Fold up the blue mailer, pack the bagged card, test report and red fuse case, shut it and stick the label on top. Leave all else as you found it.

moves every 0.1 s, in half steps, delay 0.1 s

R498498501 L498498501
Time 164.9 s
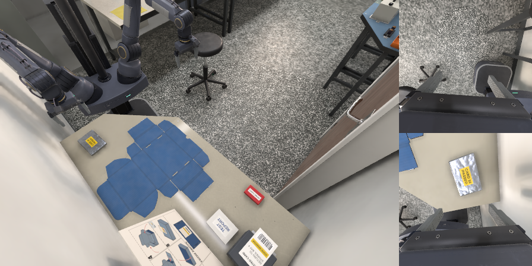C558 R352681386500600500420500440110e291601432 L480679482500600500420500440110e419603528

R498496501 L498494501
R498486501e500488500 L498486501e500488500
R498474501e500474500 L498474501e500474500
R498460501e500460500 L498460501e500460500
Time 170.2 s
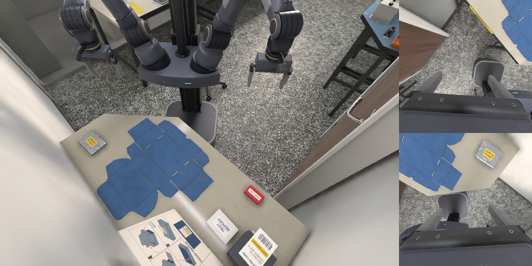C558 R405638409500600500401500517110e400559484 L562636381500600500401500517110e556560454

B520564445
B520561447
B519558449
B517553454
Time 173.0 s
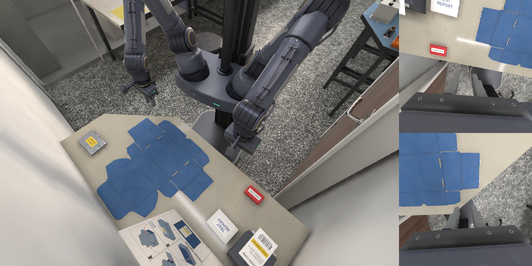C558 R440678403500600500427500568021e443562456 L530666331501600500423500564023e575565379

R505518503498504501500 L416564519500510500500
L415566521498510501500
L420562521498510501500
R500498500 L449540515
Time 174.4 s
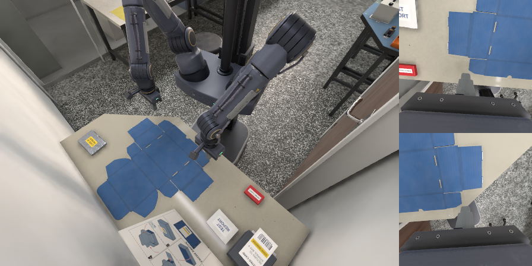C558 R441685402500600500430500571000e442564449 L506685337500600500430500571000e556573365

hold
R501534502 L501534502
R501570502 L503570500
R500592503 L503592500
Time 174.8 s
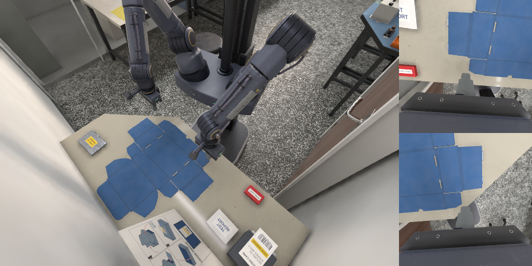C558 R441690403499600500430500571000e441567443 L506690337500600500430500572000e553576362

R500586503 L502584499
R503570503 L501570502
R503550500 L501552502
R503534500 L500534503
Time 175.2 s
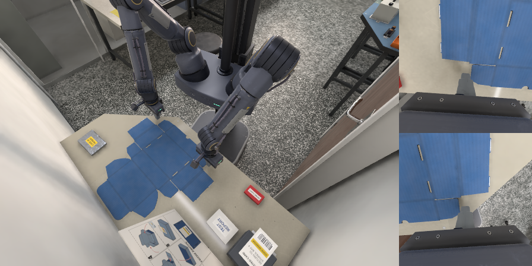C558 R441705403500600500430500571000e440573431 L506705336500600500430500572000e548583357

R503524500 L498522504
R505510496 L497510505
R508502493 L494502508
R511502491 L491502511
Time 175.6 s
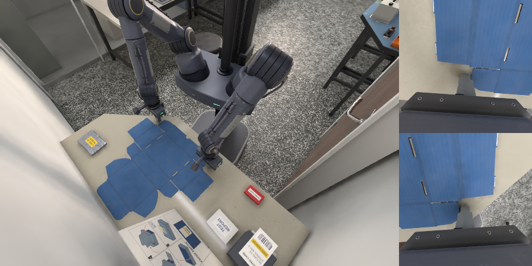C558 R442710402500600500430499571000e440577425 L506710337500600500430500571000e545586355

R512500490499500498500 L489500512
R509494492 L494492511
R506484495 L495482510
R509468492 L492468509
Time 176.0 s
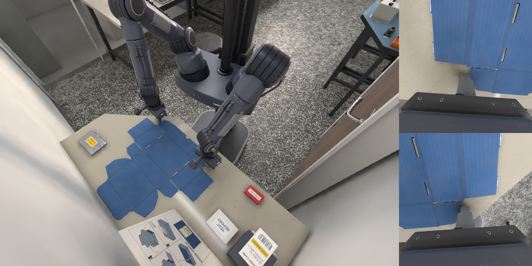C558 R443710401500600501430499571000e441577425 L505710338501600500430501571000e544585356

R512460490 L488460513
R517458486493500495500 L484458519505500506500
R518464484491500492500 L483464520508500509500
R503486497496500495500 L497488505504500505500
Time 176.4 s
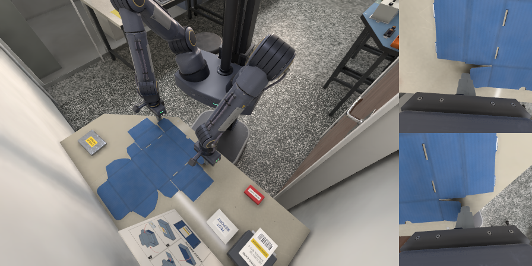C558 R444703400500600500430500571000e441572431 L504703339500600500430500571000e547581359

R486514515503498503500 L514514488497502497500
R482540518504500505500 L520542483e487526479
R490552513 L512552490e485534473
R501538502 L501538502e484526482
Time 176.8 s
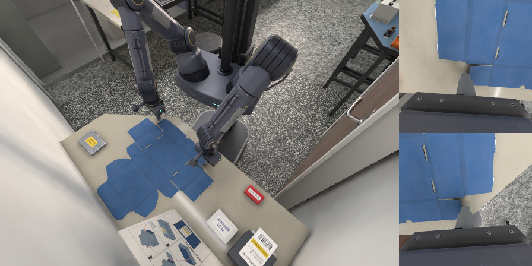C558 R442705401500600500430500571000e440573430 L505705337500600500430500572000e547583358

R509512495 L492510509e487508498
R513478491 L489478515e501488510
R516458488497500497500 L487460519501500502500
R524450476489500491500 L477452525509500508500
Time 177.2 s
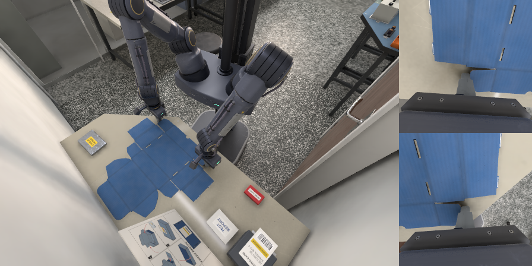C558 R443709401500600500430500572000e441576426 L505708338500600500430500571000e545585356

R532452470483500483500 L471452533517500517500
R538462462480500480500 L463462540521500521500
R543470458479500479500 L458470544521500521500
R542482456477500480500 L458480544521500521500
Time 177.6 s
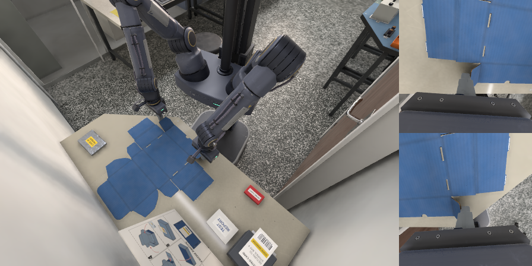C558 R449700395509599491431513571000e437572436 L499699344491599509430487571000e553582357

R538494462479500481500 L460494542520500520500
R538510465480500480500 L463510540520500520500
R535522467480500480500 L465522536520500520500
R531530471485500486500 L472532532515500514500
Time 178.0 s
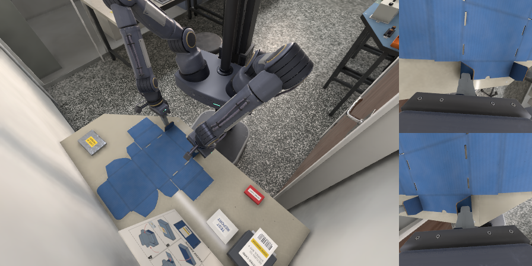C558 R457698387522595477434532568000e430576438 L491698352478595523434468568000e557586353

R526532475492500494500 L475534527507500508500
R520530483 L483530520
R512522492501500502500 L492520512499500498500
R497488505512500511500 L504488499488500489500
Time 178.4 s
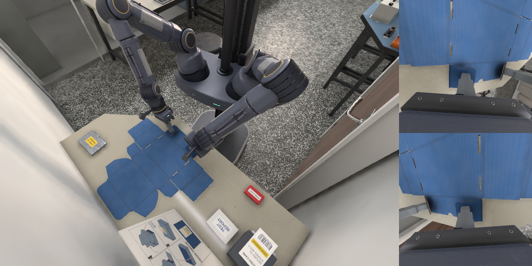C558 R462705381528591471436540565000e425583432 L486705357471591529436459565000e555593348

R483450520521500521500 L520450483479500479500
R466418537526500527500 L538418465472500474500
R450416549526500527500e556432562 L548416448472500474500
R425436536524500524500e523462549 L534438426476500476500
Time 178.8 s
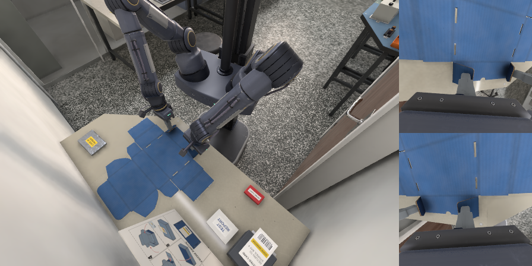C558 R457695386515598485431521570000e440570437 L491695353485598515432479570000e551578361

R407470511518500518500e499492517 L508470411483500480500
R397490491517500514500 L488490400486500483500
R401498480513500512500 L477498403487500488500
R407504472508500509500 L467506410491500492500
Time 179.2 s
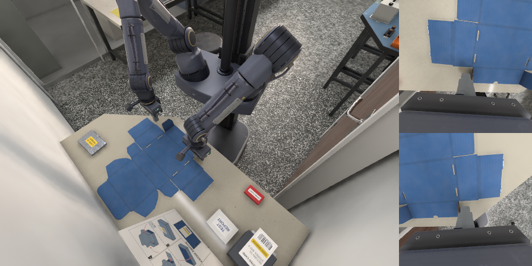C558 R442689388504600496430505571000e439569439 L492689337497600504430494571000e548579361

R415512462 L461514415
R417520455 L454520416
R419522451 L449520420
R421520452 L449520422
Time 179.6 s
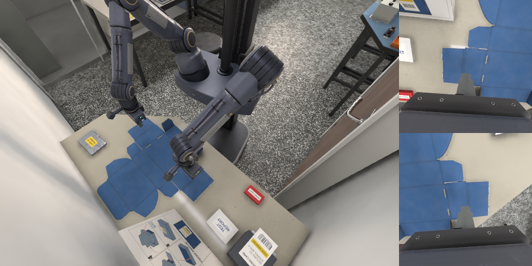C558 R423691380500600500430500571000e433576433 L484691319500600501430500571000e539589355

R425518453 L453518427
R453512470 L471512454
hold
R501496502 L500496500
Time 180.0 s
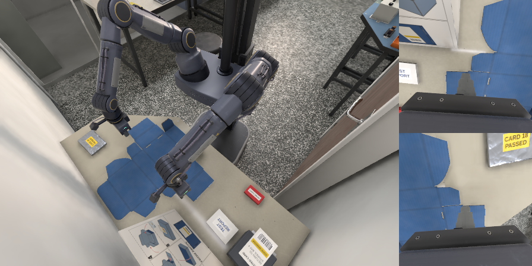C558 R409696371500600500430500571000e427584428 L475695305501600501430500571000e530603350

hold
hold
R496532493 L493532495
R491562487 L488562492
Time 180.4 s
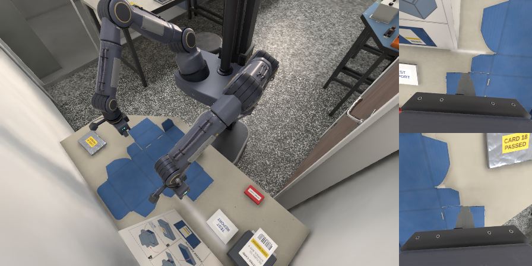C558 R408696371500600500430500571000e427586426 L475695304500600500430500571000e529605350

R492570488 L491570492
R498552494 L496552498
R503532500 L500532503
R506522500 L501522504
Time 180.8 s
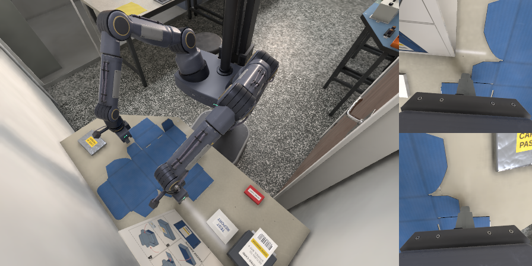C558 R407708369500600500430500571000e425592421 L473707303500600501430500571000e526612348

R506510498 L498510504
R508504493 L495504507
R511502491 L491502511
R514500488 L490500513
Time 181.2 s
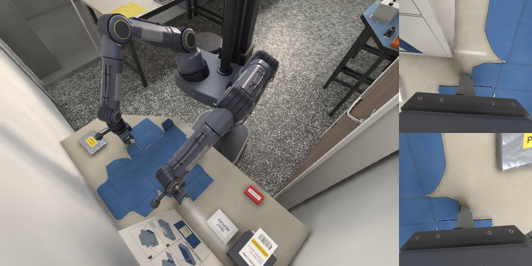C558 R408710369500600500430500571000e425594420 L472710304500600500430500571000e525614348

R513492491 L494492511
R509482495 L497482508
R510468494 L494468511e506488500
R513460491 L489460515
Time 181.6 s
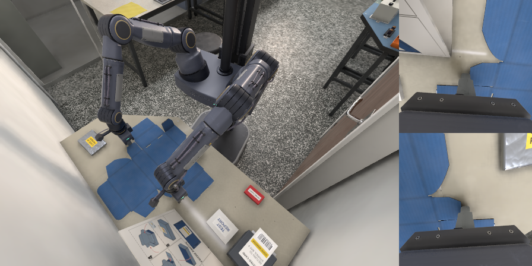C558 R409708368500600500430499571000e426593420 L471708305501600500430501571000e525612349

R518458484495500494500 L484458519505500506500
R520462483492500491500 L484464519508500509500
R506484498496500495500 L498486504504500505500
R489512515503500503500 L515514487497500497500
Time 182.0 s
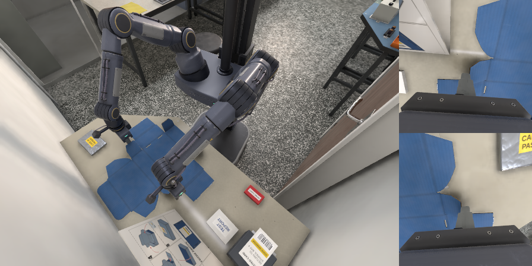C558 R410702366502600498430503571000e426590422 L470701306498600502430498571000e527609349

R483542520504500505500 L520540483
R489552512 L513550491
R501538502 L503538503
R509508492 L492510509
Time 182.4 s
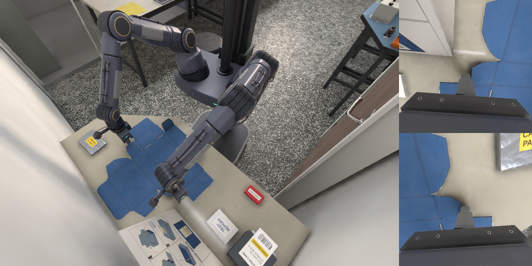C558 R408709368501600500430500571000e425594420 L472709304500600501430499571000e526613347

R515478490 L488478513
R518458487499500498500 L487458516501500502500
R526448478491500492500e494482524 L478448527508500509500
R532452470484500485500e483488533 L471452533517500517500
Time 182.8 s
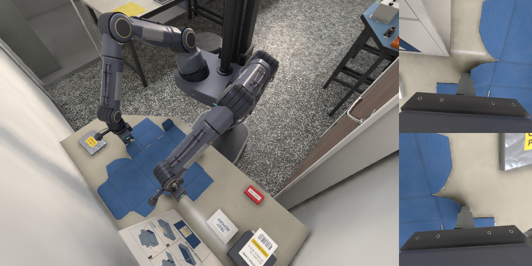C558 R410706367500600500430501571000e426592420 L470706306500600500430499571000e526611349

R538462465480500480500 L463462540520500520500
R544470459479500479500 L458470544521500521500
R543480458477500480500 L458480547521500521500
R540494460477500480500 L463494543521500521500
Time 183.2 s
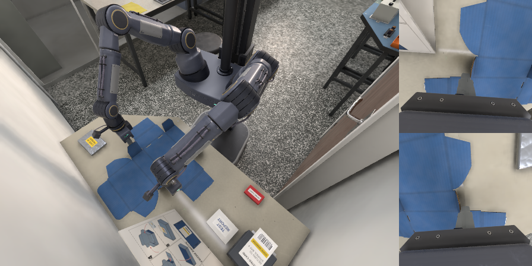C558 R417698359513598488431518570000e423590426 L463698313487598513431482570000e529609348

R538510465480500480500 L465510538520500520500
R535522467482500482500 L468522536518500518500
R531530471487500488500 L471530530515500514500
R526532478492500494500 L477532525
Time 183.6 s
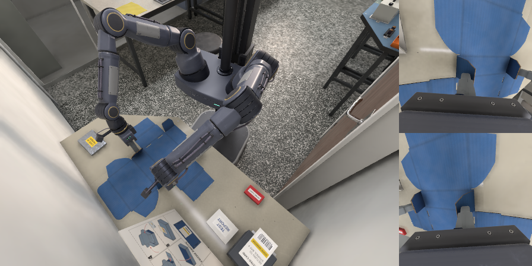C558 R424700352526593474435537566000e418595427 L456700321474593526435463566000e531613345

R521532485 L484532519
R512522492501500502500 L490522513499500498500
R498488504512500511500 L506486500488500489500
R484448519521500521500 L519448486477500480500
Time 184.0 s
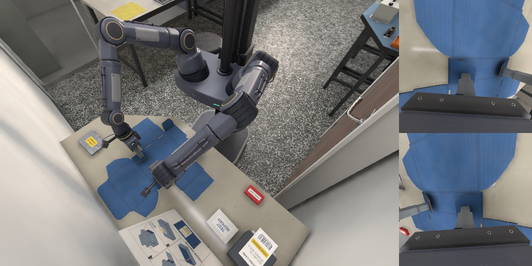C558 R428706348528592471436540565000e417600424 L452706324472592529436460565000e529618345

R466418537526500527500 L538418465472500474500
R455416558526500527500 L556418455474500473500
R461438581522500523500 L581438462478500477500
R479468605520500517500 L604468479482500482500
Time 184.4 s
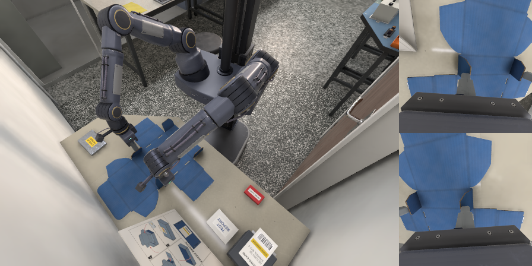C558 R422693354513598487431518570000e427588424 L458693318487598513431482570000e527605351

R490490617517500514500 L619490488485500486500e562444505
R487498617515500514500 L619498485487500488500e561454503
R477508612 L612510477492500491500e557472496
R469520605 L603520469
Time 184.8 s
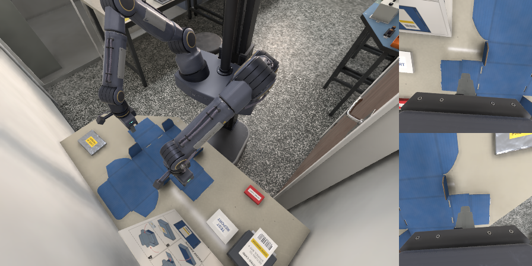C558 R418689376501600498430502571000e432577433 L480689314498600501430498571000e538592353

R462530604 L602530462
R465530594 L593530464
R477518559 L560518478
L525506492
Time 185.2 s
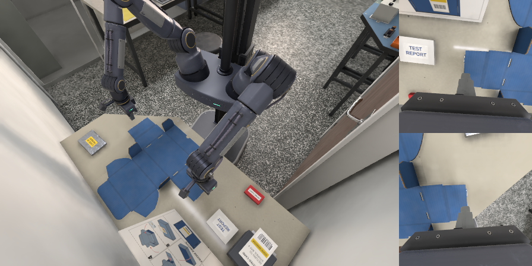C558 R411695399500600500430501571000e428574444 L503695306500600500430500571000e550591350

R500500503501500502500
hold
hold
hold
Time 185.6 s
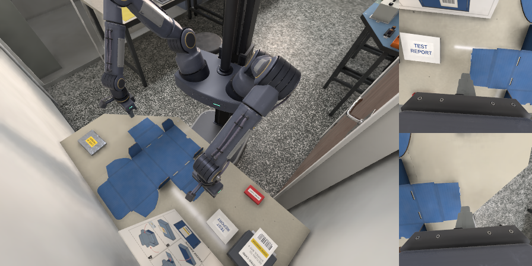C558 R410695400500600500430500571000e428574444 L504695306500600500430500571000e551591350

hold
hold
R501496502
hold
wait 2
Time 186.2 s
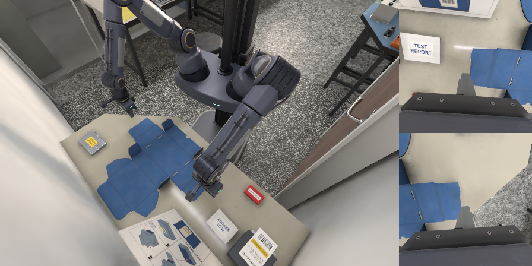C558 R410695400500600500430500571000e428574444 L504695306500600500430500571000e550591350

R501532504 L503532500
R501564507 L506562500
R503572503 L503572503
R506554498 L497552505
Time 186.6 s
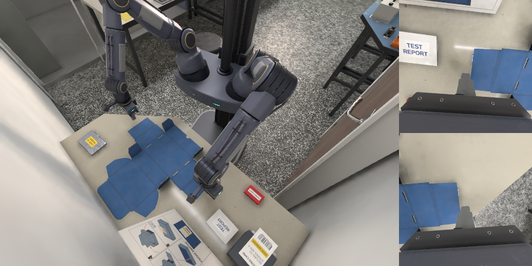C558 R410705400500600500430500571000e425579438 L504705306500600500430500571000e549596347

R507534496 L497534508
R507520496 L498520507
R508508493 L494508508
R509500492 L491500511
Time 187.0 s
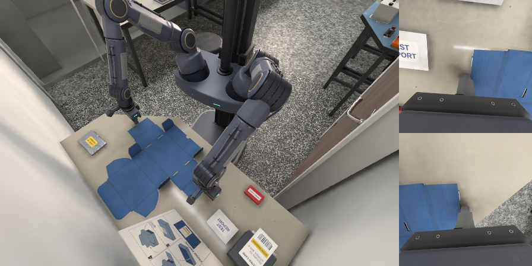C558 R412710399500600500430500571000e424582434 L503710307500600500430500571000e547599346

R509492492 L491492511
R508480493 L494482508
R511468491 L491468511
R514460488 L489460515
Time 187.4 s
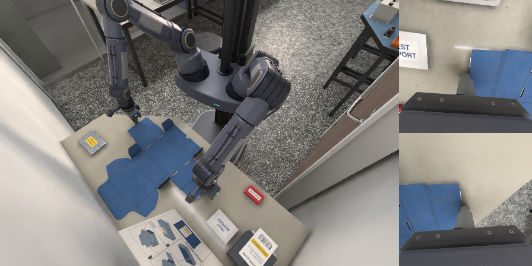C558 R412708399499600501430499571000e425581434 L503708307501600499430501571000e546598347

R518458484 L483458520
R523458480 L478460524
R527464477e510486512 L474464528
R526472478e507492508 L477472525
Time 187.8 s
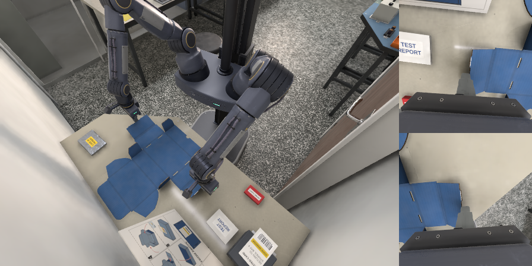C558 R414700396499600501430499571000e429577437 L500700310501600499430501571000e547593350

R503496500 L498496504
R478522524 L521524479
R472552529 L529554472
R483564520 L520564483
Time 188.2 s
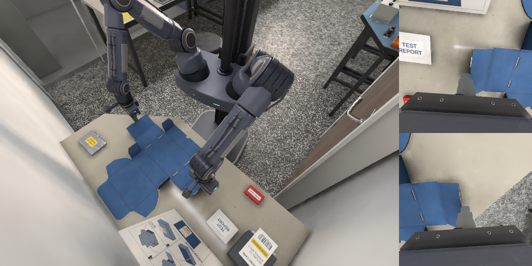C558 R413701398500600500430499571000e428576439 L501701308500600500430500571000e547592350

R497548508 L507546496
R507516496499500498500 L497516505501500502500
R515478487492500494500 L487478516507500508500
R521456482485500486500 L483456523513500515500
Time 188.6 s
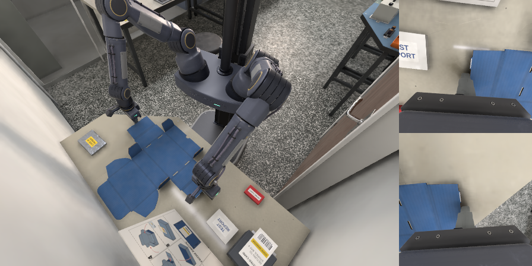C558 R412708398501600500430500571000e424582436 L502709307500600501430499571000e547598347

R530444474477500480500 L472444532521500521500
R538446465472500474500 L465446538527500525500
R540464463474500473500 L461464541528500526500
R541478462475500474500 L460478542525500526500e534524484
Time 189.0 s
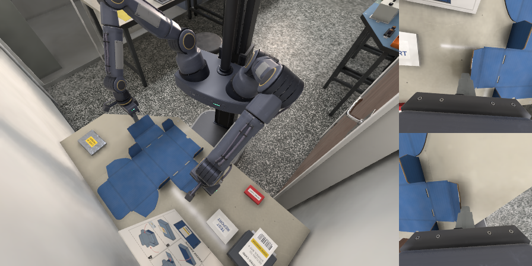C558 R419698392517597483432525569000e420579450 L496698314483597517432476569000e555596346

R538492465484500485500 L463494540516500518500
R532504470 L471506533507500508500
R520526483503500503500 L483526520497502497500
R506546498509500511500 L497546505490500488500
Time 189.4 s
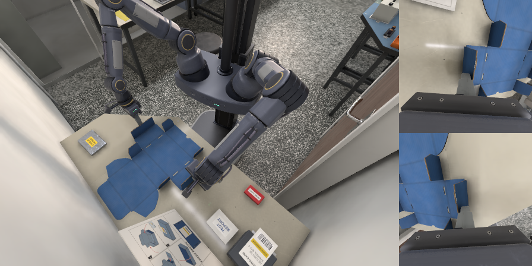C558 R424698386523594476434533567000e418581450 L490698320476594524434466567000e557599345

R497556508518500518500 L507556496480500480500
R494552511525500523500 L512552492476500476500
R494540508525500526500 L509540495476500476500
R498526501522500523500 L503528500479500479500
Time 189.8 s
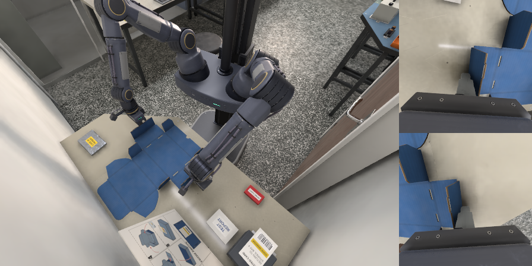C558 R423709388509599491430513571000e424583433 L492709318492599509430487571000e545599347

R503510497516500518500 L498510504481500484500
R506500495510500512500 L494500508488500489500
R506490495 L494490508
R506478498 L495478507499500498500
